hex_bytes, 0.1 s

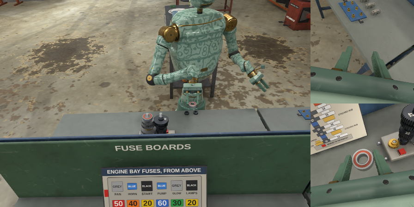R 185 807 1066, -7 58 -81, -99 3 11, 47. L 737 891 1314, 61 57 -55, -66 -2 -75, 45. Base. Camera 1018, -3 60 80, 100 5 0

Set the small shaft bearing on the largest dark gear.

8C48E383C783802848A8F80080080080080080097C800800800
